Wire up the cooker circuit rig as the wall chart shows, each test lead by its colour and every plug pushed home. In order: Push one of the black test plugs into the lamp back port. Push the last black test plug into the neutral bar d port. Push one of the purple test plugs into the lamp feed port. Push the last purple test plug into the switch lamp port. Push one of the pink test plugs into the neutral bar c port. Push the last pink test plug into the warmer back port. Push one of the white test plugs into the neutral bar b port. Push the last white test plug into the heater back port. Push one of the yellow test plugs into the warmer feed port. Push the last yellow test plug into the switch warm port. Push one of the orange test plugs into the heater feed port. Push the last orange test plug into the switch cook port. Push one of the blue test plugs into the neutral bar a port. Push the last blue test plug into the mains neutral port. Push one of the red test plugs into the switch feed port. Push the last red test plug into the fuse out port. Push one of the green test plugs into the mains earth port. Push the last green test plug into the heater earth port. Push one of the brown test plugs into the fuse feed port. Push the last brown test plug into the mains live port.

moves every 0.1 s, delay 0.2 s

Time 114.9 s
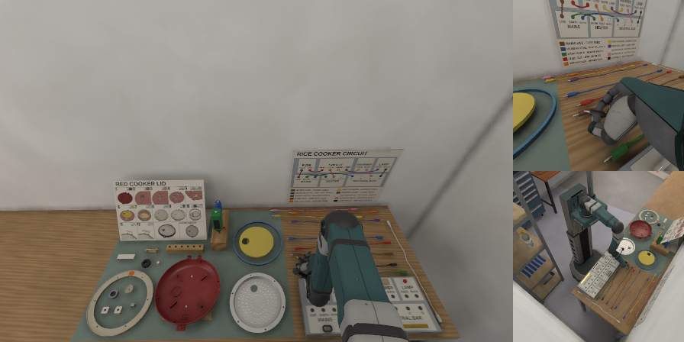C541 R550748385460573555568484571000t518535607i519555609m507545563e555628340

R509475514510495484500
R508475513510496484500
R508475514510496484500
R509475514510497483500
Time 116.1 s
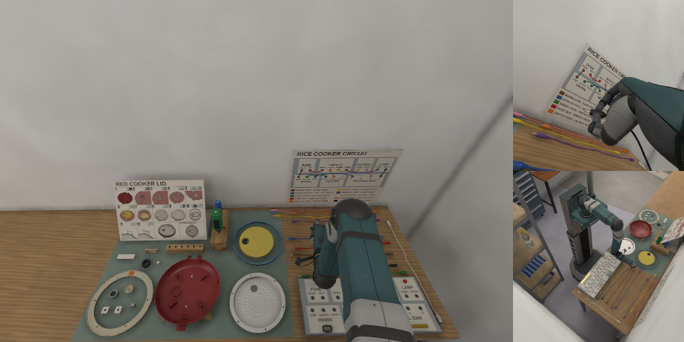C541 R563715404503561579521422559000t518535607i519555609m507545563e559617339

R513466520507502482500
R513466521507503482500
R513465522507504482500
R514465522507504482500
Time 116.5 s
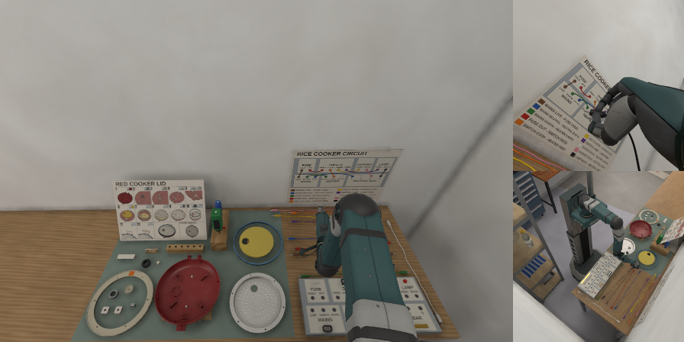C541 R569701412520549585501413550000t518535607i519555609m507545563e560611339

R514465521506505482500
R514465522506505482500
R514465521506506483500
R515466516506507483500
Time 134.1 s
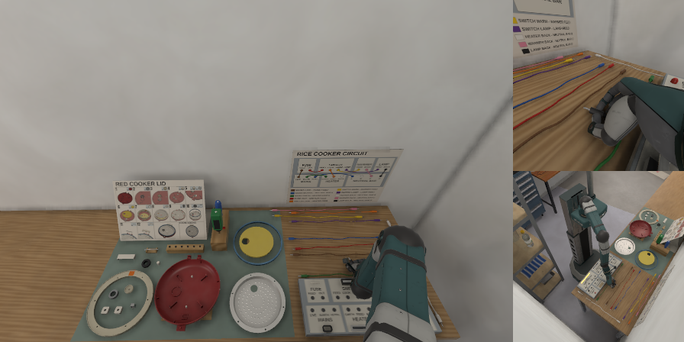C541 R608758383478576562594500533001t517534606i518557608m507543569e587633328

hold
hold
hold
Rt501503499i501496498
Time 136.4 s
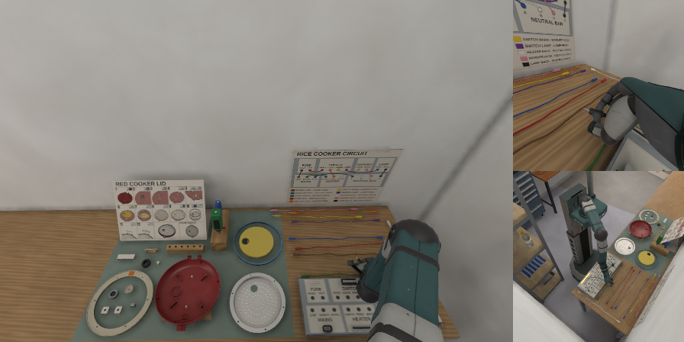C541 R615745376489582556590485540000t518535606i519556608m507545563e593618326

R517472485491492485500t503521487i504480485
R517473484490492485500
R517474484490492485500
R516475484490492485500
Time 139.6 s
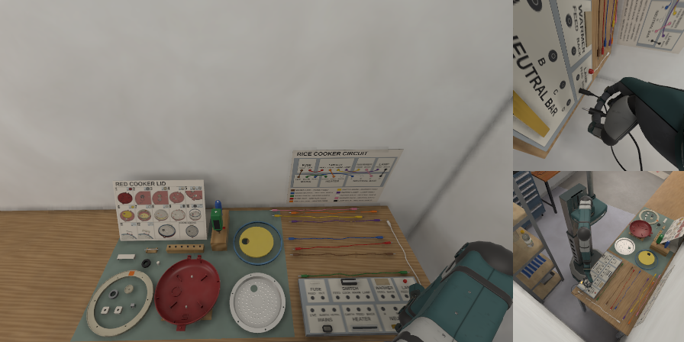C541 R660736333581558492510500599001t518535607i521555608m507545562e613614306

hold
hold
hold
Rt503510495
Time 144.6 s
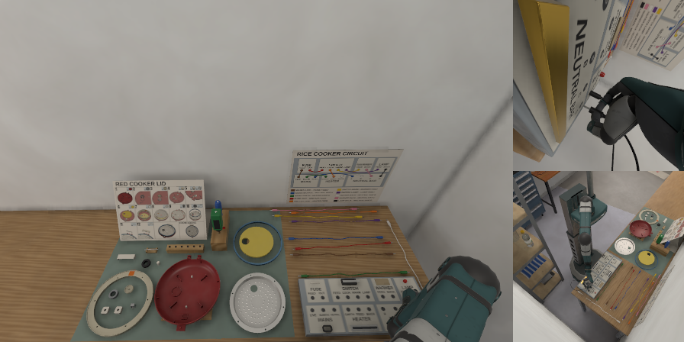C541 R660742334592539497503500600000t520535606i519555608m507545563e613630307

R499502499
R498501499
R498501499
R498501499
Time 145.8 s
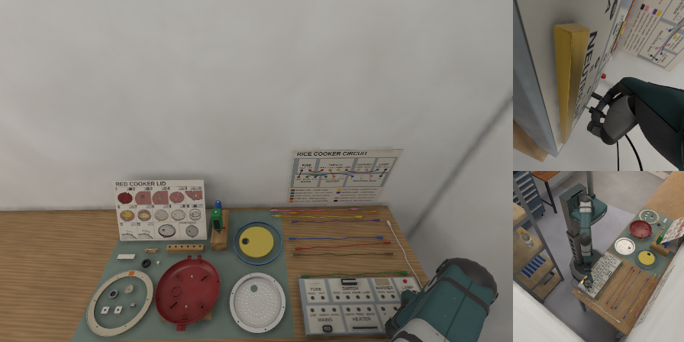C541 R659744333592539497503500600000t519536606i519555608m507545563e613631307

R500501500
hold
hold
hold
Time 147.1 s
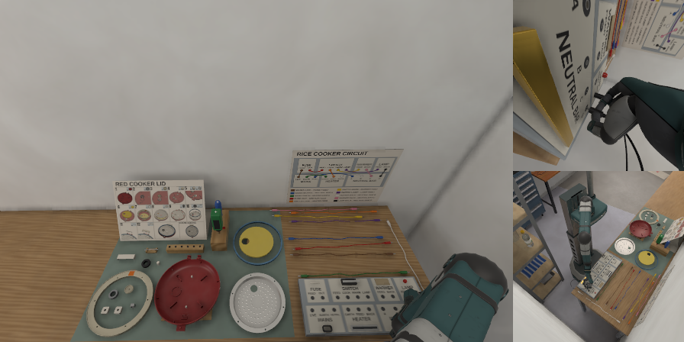C541 R659745333582557492510500600000t519536607i518556609m507545563e614623306

R496505498
R496508498
R497510499
R497510499
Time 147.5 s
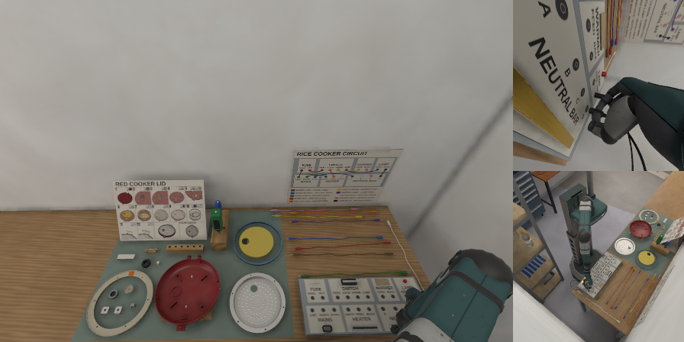C541 R659746333576564490513499599000t518536607i518556609m507545563e614622306

R497509498
R497505498
R497504499
R498502499t503518489i505478482
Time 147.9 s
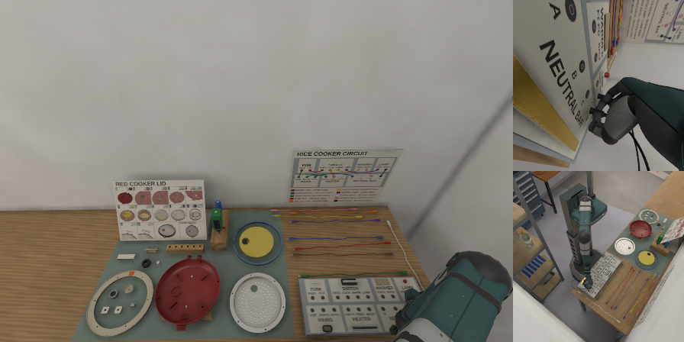C541 R659748333576564490513499599000t517537607i518557609m507545563e614623306

R498501499
R498500499
R498499499
hold
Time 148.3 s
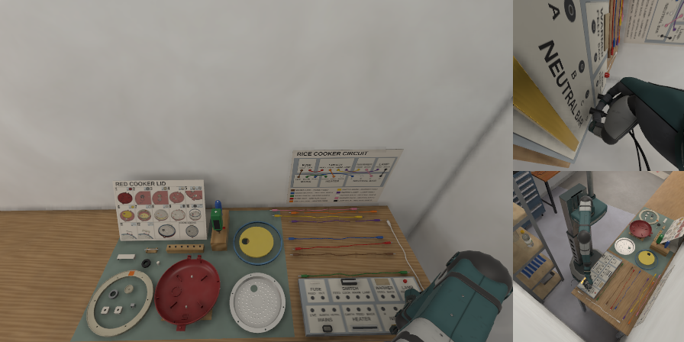C541 R659748333576564490513500599000t518536607i518557609m507545563e614623306

R498499499
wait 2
Rt501510495i502488492
Rt499500500i500499500
Rt499498500i498502500
Rt499495501i496503499
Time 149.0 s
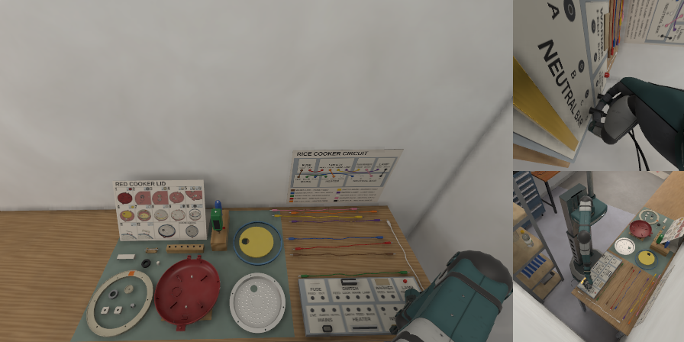C541 R659747333576564490513500599000t519536607i522557610m507545563e614622306

Rt500491498i498509498m500499503
Rt500492501i498509498m500499507
Rt500496500i499506499m500498507
Rt500499500i500501499m500499507
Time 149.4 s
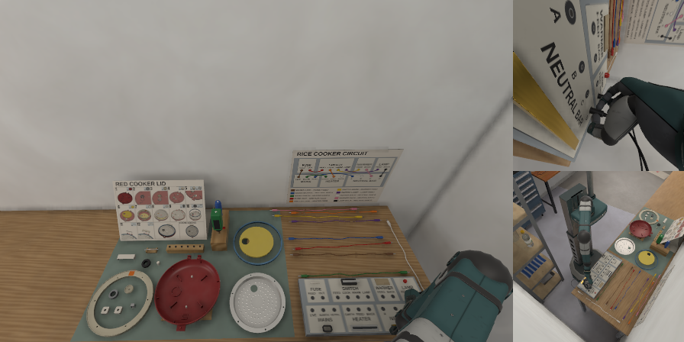C541 R659748333576564490513500599009t518530607i518564609m507544564e614622306

R500500500i500499500m500500505
hold
Rm500501502
hold
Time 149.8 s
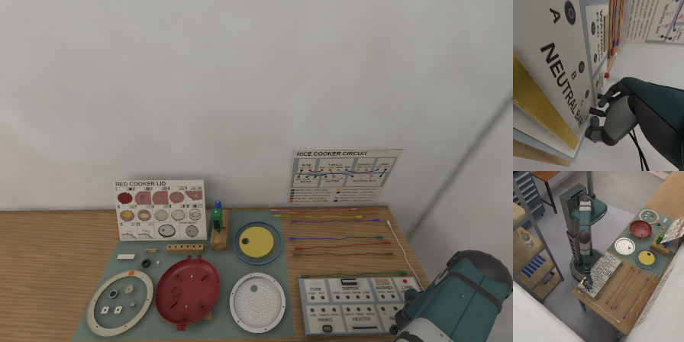C541 R659748333576564490513500599012t518528607i518567608m507543573e614622306

R495498501500499500500
R488493502500498500500
R484484502500498500500
R486472501500498500500
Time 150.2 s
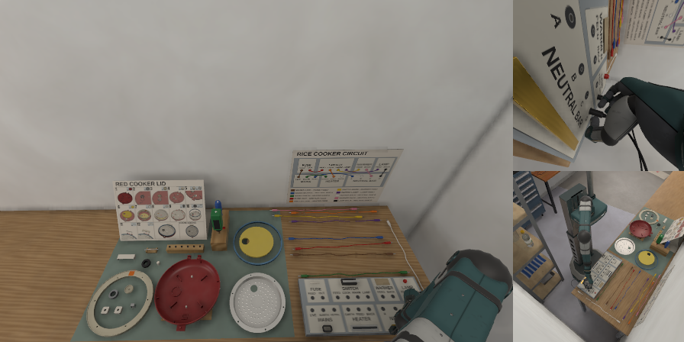C541 R656746333576565491512500599013t518527606i517566608m507544574e613621307

R491463501
R496457501
R498455502500500500500
R496454504501499501500
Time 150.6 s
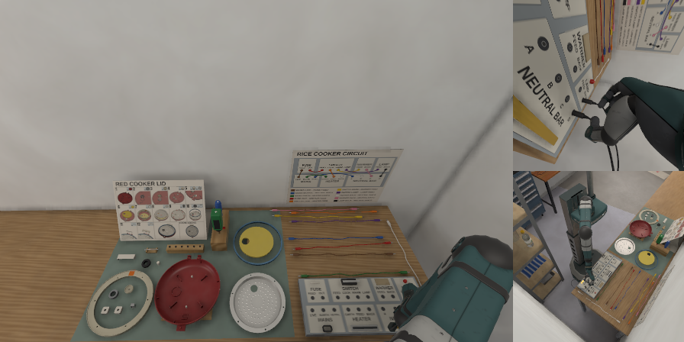C541 R652732334576565492510500600013t518527606i517566608m507544574e611607308

R489459512501498503500
R480467522502497505500
R471480531503496507500
R466492537503495509500
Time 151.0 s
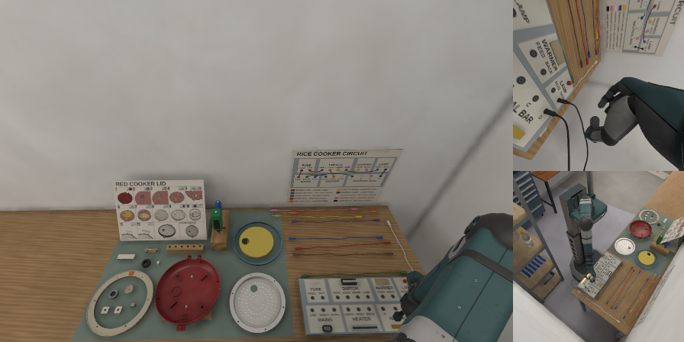C541 R647715339573568496507499600013t518527606i517566608m507544574e605589308

R464499541503495509500
R463501542503495510500
R462501542502495510500
R461500542502495510500
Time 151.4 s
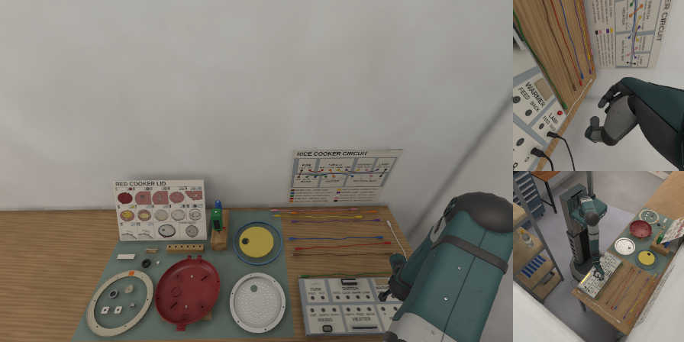C541 R633714355564577504500495600013t518527606i517566608m507544574e595585315

R461501542501495509500
R461501542501496510500
R461501542501496510500
R460501543500497510500
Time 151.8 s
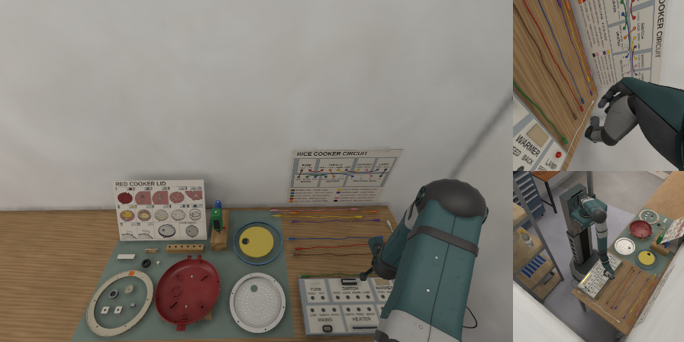C541 R617715372553585509495493600013t518527606i517566608m507544574e584584322

R460501542500497509500
R461501543500497509500
R461501542499498509500
R460501542498499509500
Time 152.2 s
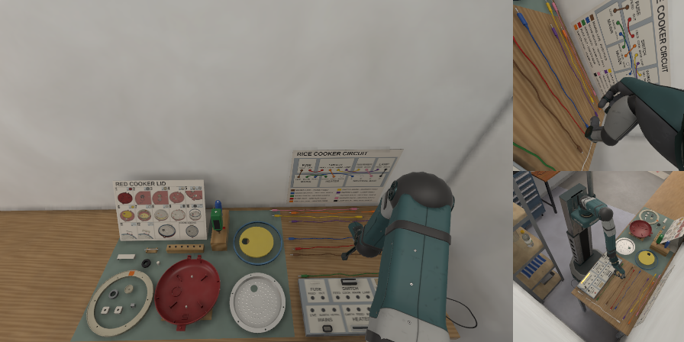C541 R601715390541591511492492599013t518527606i517566608m507544574e575586327

R460501542498499509500
R461502542498499509500
R461504542498500508500
R462508541498500508500
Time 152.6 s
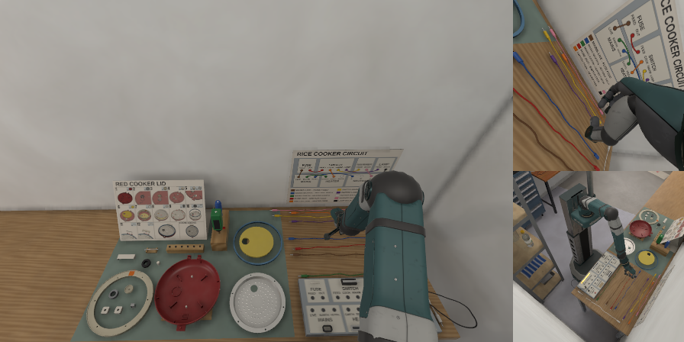C541 R585716407528596508491494599013t518527606i517566608m507544574e566590332

R462514540498501508500
R463520539498501507500
R465524537498501507500
R467525536498502506500
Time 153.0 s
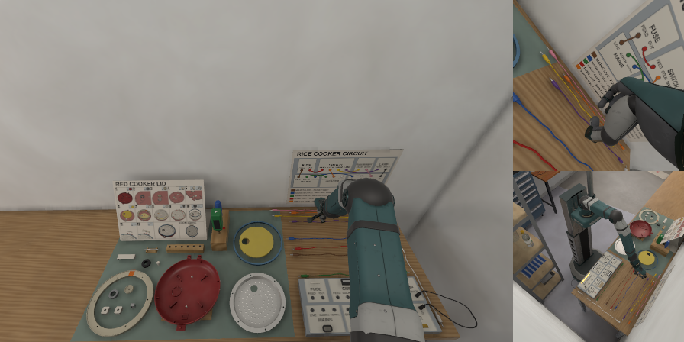C541 R570722424518598504492497600013t518527606i517566608m507544574e558603338

R471523532498502506500
R477519525499501504500
R485513516500501502500
hold
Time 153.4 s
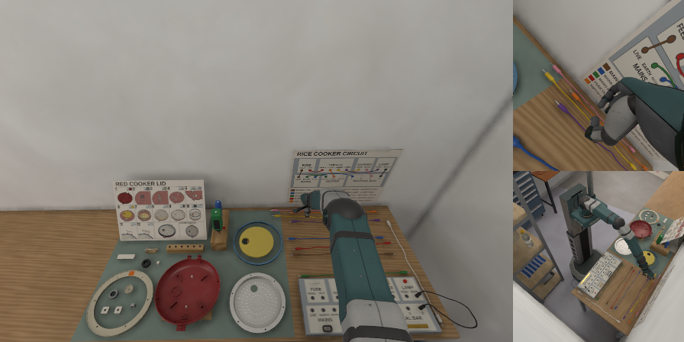C541 R558731437510600500495501600013t518527606i517566608m507544574e552623340

hold
R500499500501500500500
hold
R500503500
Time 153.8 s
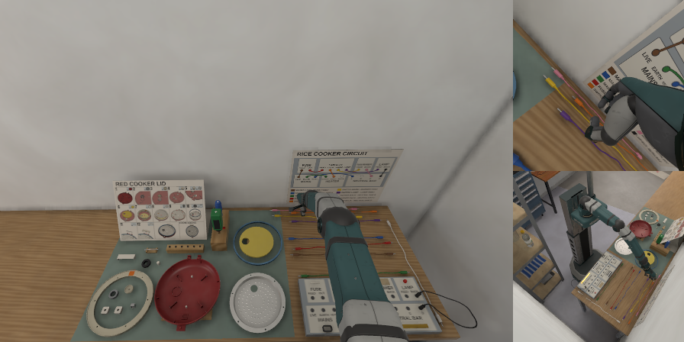C541 R556733439509600500495500600013t518527606i517566608m507544574e551627340

R500509500e501509500
R500518500e500518500
R500524500e500524500
R500524500e500524500
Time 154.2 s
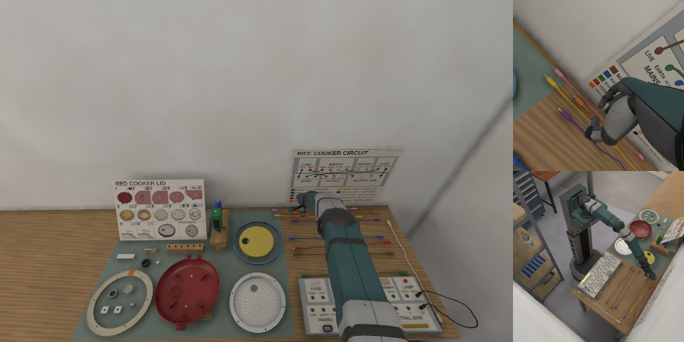C541 R556733439509600500495500600013t518527606i517566608m507544574e551627340

R501520500e500521500
R501514500e500514500
hold
hold
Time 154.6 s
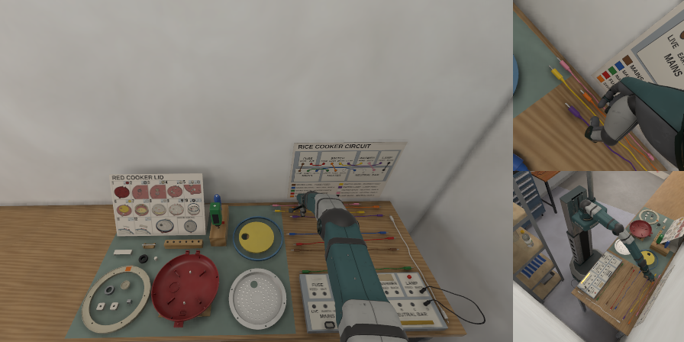C541 R556734439509600500495500600013t518527606i517566608m507544574e551628340

hold
hold
hold
R494508500500500501500
R489517499
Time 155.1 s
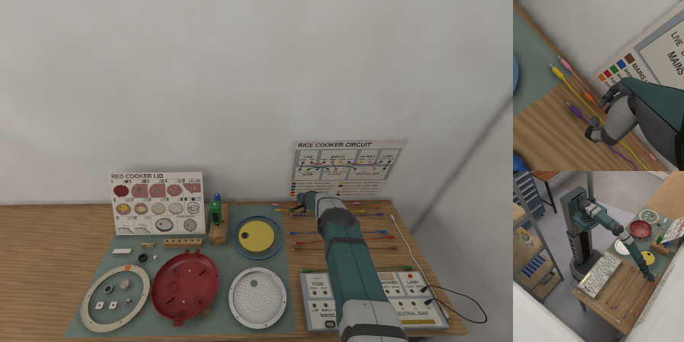C541 R556733439509600500495500600013t518527606i517566608m507544574e551627340

R487525499500500501500
R490525499500500501500
R494521499
R498513500
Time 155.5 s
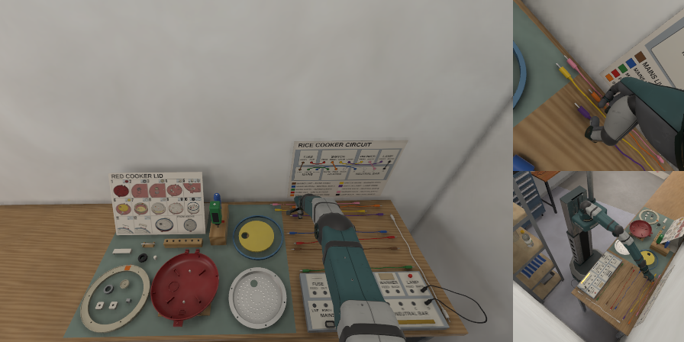C541 R552741439507600500495500600013t518528606i517566608m507544574e550637339

R499507500
hold
hold
Rt500505500i501495500
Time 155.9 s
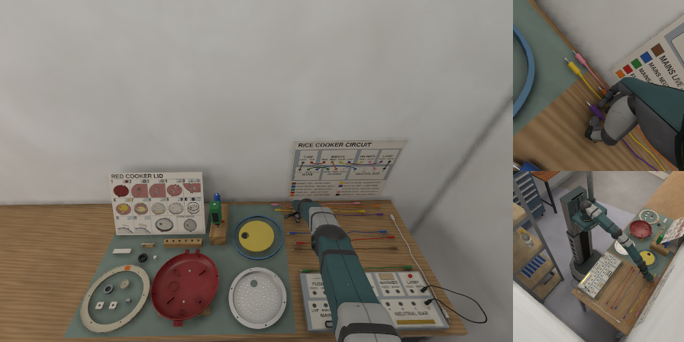C541 R551746438507600500495500600013t518527606i517566608m507544574e549643337

hold
Ri501495500
Ri500495500
Rt500501500i500495500
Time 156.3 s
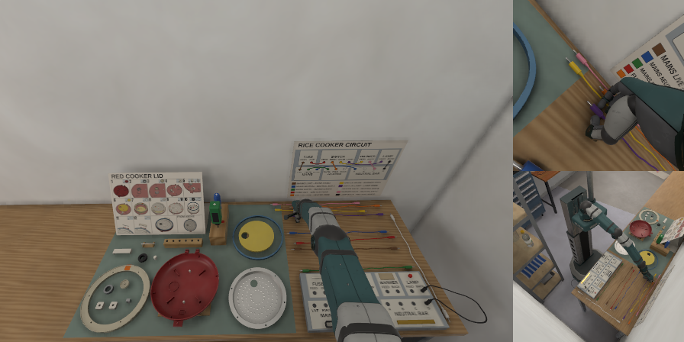C541 R551746438507600500495500600007t518531607i518562608m507544574e549643337

Rt500502500i500495500
Rt500503500i501495500
Rt500504500i501495500
Rt500500499i500498499
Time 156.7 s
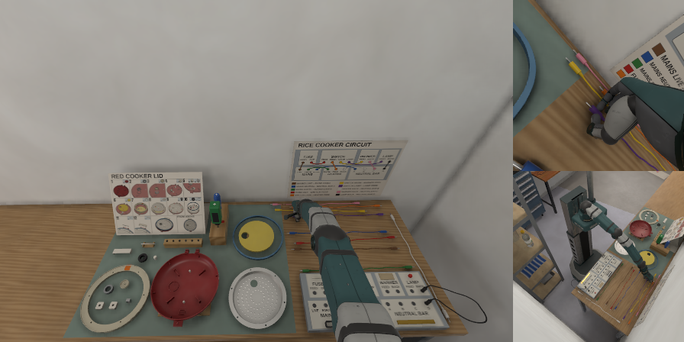C541 R551746438507600500495500600002t518533607i518557608m507544574e549643337

R500500500t500500498i500498498m500500498
Rm500500497
Rt500503499i500497499m500500497
Rm500500497
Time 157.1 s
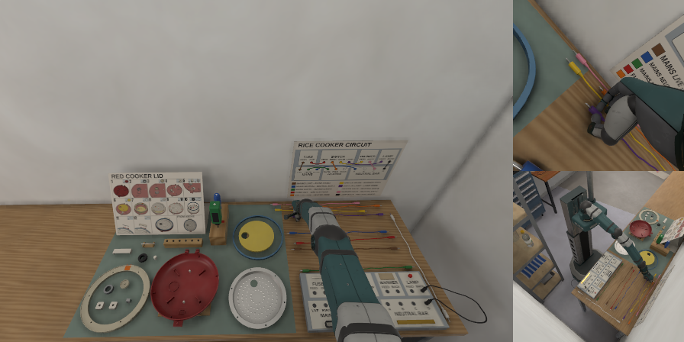C541 R551746439507600500495500600002t518533606i519555608m507544573e549643337

hold
hold
hold
hold
R500500500500503502500
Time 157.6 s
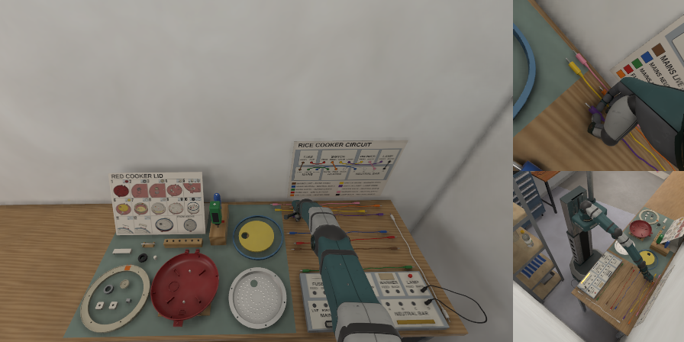C541 R551746439507600500495500600001t517534607i519555609m507544569e549642337

R501500500500507505500
R501501500500511508500
R501501500501514510500
R500501499501515511500
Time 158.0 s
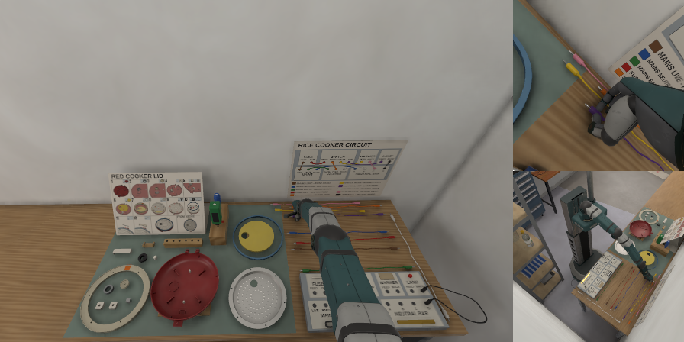C541 R551746439501600500504500600001t517534606i519555609m507544569e550643337

R500501499502515511500
R500501499502515511500
R501501499503515511500
R501501499504515511500
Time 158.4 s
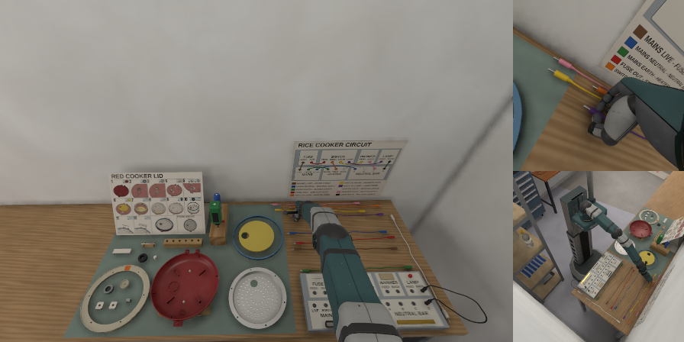C541 R550746439485599504526500597001t517534606i519555609m507544569e550641338

R501501499505515512500
R500502499505514512500
R500502499506514511500
R500501500507513511500
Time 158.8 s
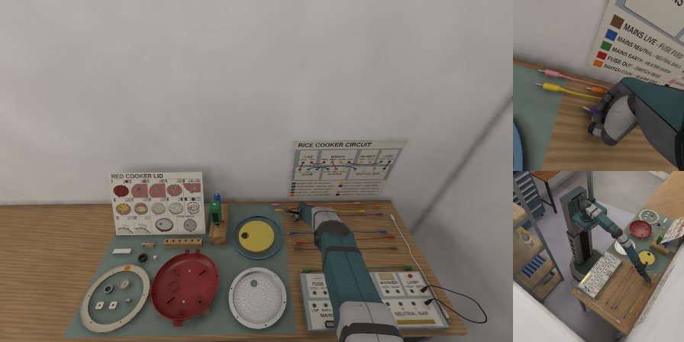C541 R550746439471594515546500589000t517534606i519555609m507544569e551638338

R500501499508513512500
R500502499508512512500
R500502499509511511500
R500502500510510511500
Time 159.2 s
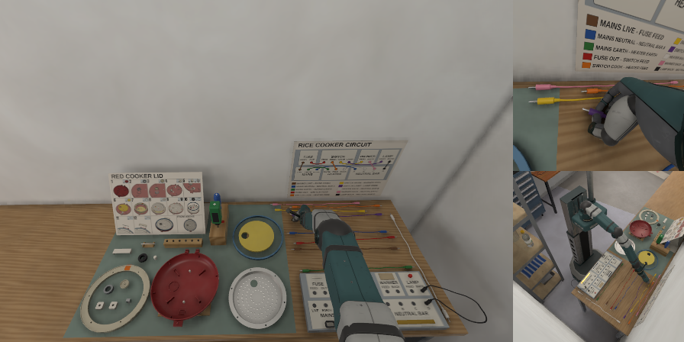C541 R549746439460586532562500579001t517534606i519555609m507544569e551637339

R500502500510509511500
R500502500508507508500
R501502499505504506500
R501502499502502503500
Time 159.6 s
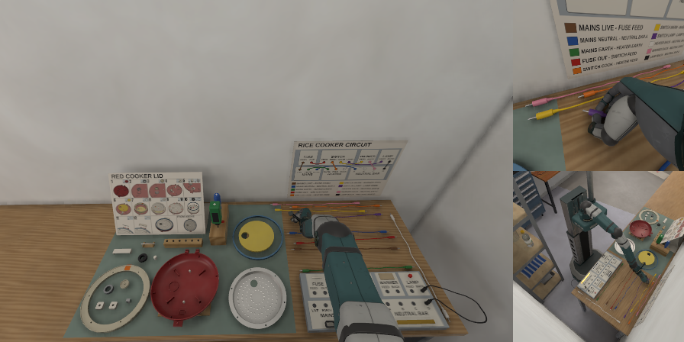C541 R549746440453574548571500570001t517534607i519555609m507544569e551640338

R500501500501501501500
R500501500
hold
hold
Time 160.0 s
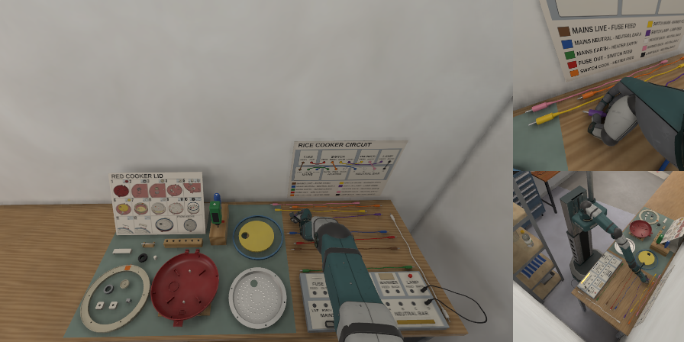C541 R549746440452572551573500569001t517534607i519555609m507544569e551641338

Ri501497498m500500499
Rt500501499i500500499m499500500
Rt500497500i499506499m499500502
Rt500494501i499510499m500500505
Rt500494501i499510500m500499504
Rt500495500m500500503
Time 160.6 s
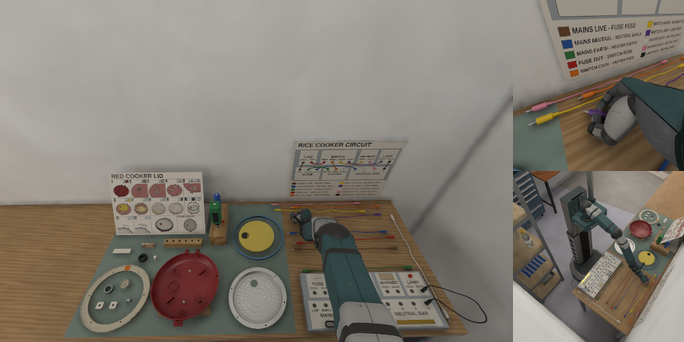C541 R549746440452572551573500569004t518533606i518558608m506544570e551641338

Rt500496500i500502500m500500503
hold
Rt499500500
hold
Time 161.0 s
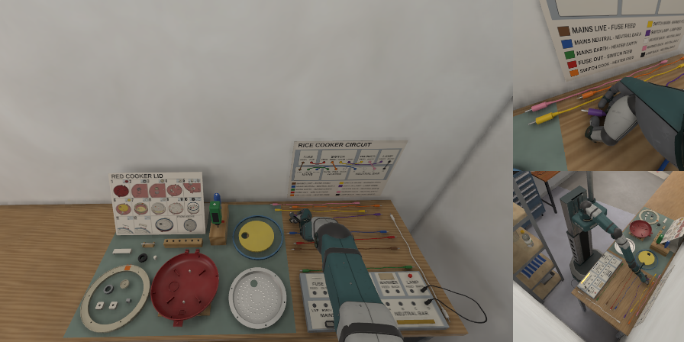C541 R549746440452572551573500569013t518527607i518566608m506543574e551641338

R500499501t500502500
R500489500500499499500
R500480500499498497500
R500481501497495493500
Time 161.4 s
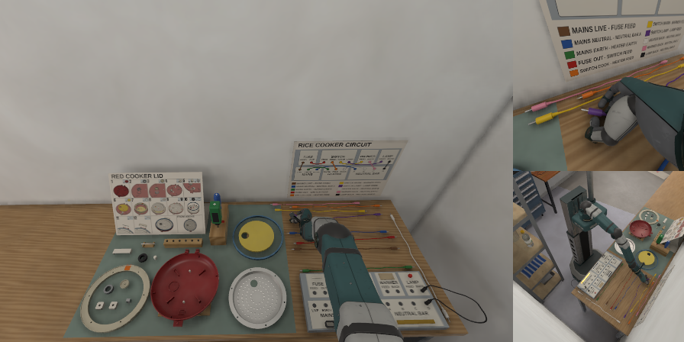C541 R549745440452572550573500569013t517527607i518566608m506543575e551639338

R501489501495491488500m500500499
R502494501494489486500
R502494501494488485500
R502495501493488485500
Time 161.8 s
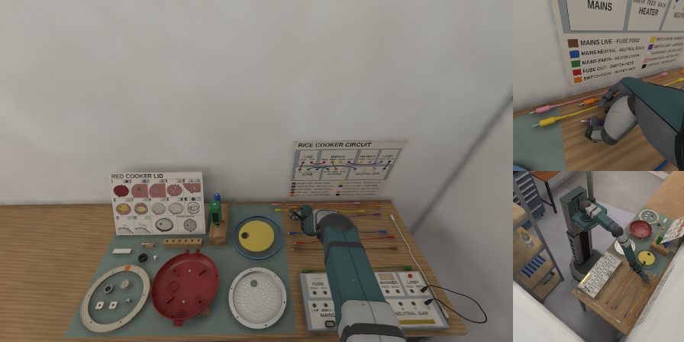C541 R550739439458580543566495575012t518528607i518566608m506543575e552631340

R502495501493487486500
R502495501494487486500
R501495500494487486500
R501495500494487487500
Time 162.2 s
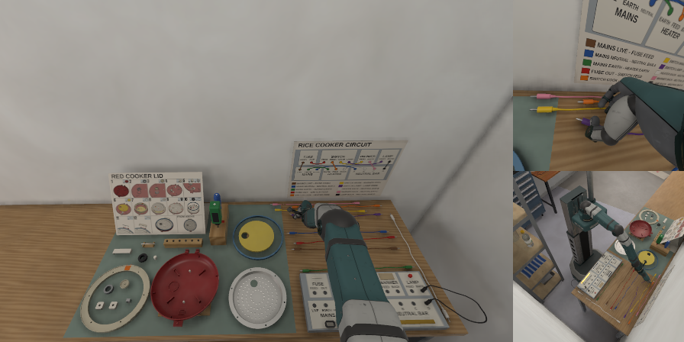C541 R551737439469591528550490586012t518528607i518566608m506543575e552628340

R502495501494487487500
R502496501494486487500
R502496501494486487500
R501496500494486488500
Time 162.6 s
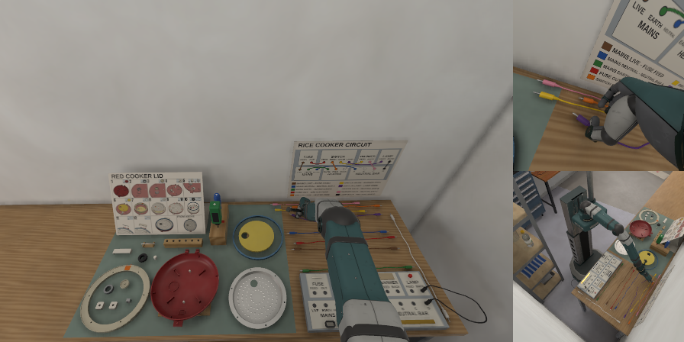C541 R553736439484597515530490595012t518528607i518566608m506543575e552626340

R501496500494486488500
R501497500494486489500
R502497500495487490500
R501498500496490492500
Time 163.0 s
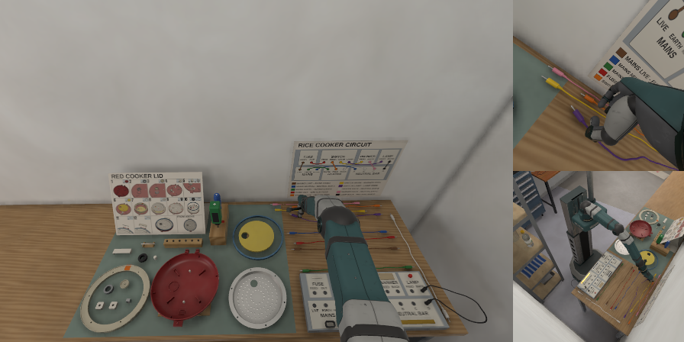C541 R554734439499600505508495600012t518528607i518566608m506543575e551626340

R501498500498493495500
R500499500499497498500
hold
hold
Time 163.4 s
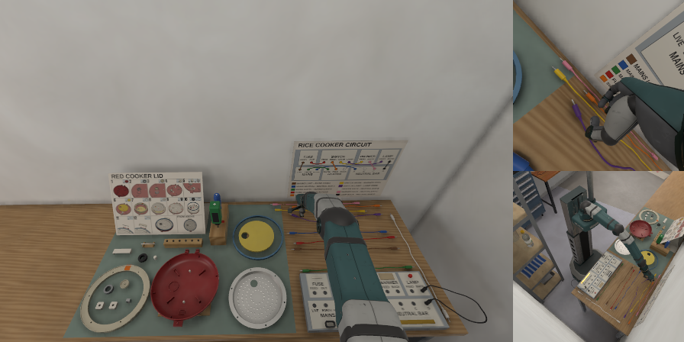C541 R555734438509600501495500600012t518528607i518566608m506543575e551627340

hold
hold
R499502500500504503500
R498503500501508506500
R497505499502511508500
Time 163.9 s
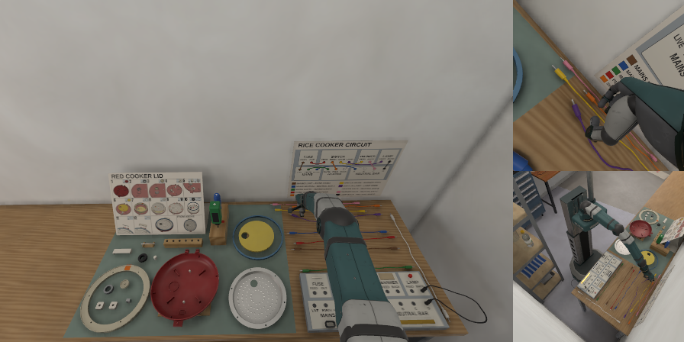C541 R554734439507600500497500600012t518528607i518566608m506543575e551627340

R497506499503513510500
R496507500503514511500
R496507500503515512500
R496508499503515512500
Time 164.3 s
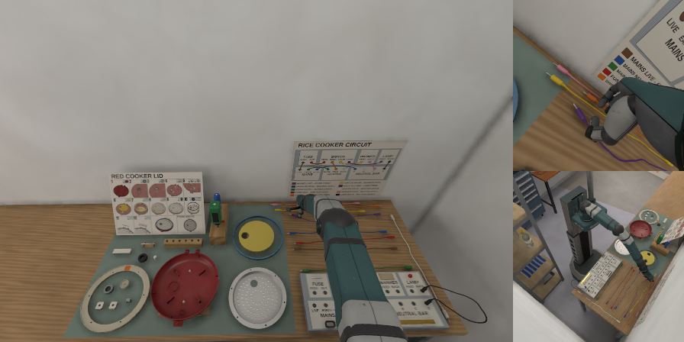C541 R552736439494600504515497599012t518528607i518566608m506543575e551628340

R496507499503514512500
R496507499502514512500
R496508499502513512500
R497512499502511509500
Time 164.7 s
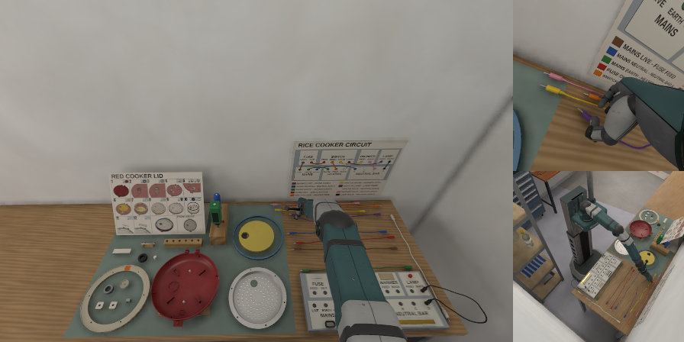C541 R550739439478597510536498593012t518528607i518566608m506543575e551630340

R498515499502507506500
R499515500501504503500
R499513500
R500507500
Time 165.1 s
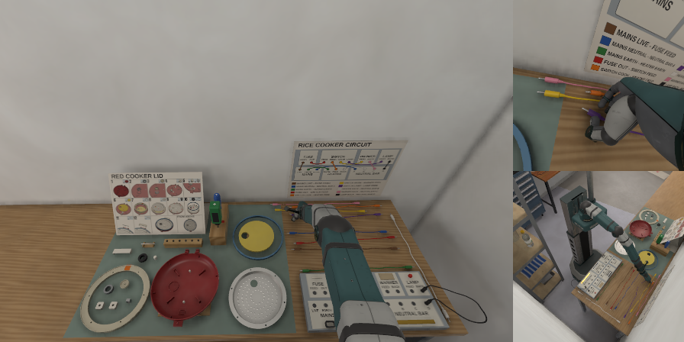C541 R549745438470594516546500589012t518528607i518566608m506543575e550636339

hold
Rt500505500i500495500
hold
Ri500495500
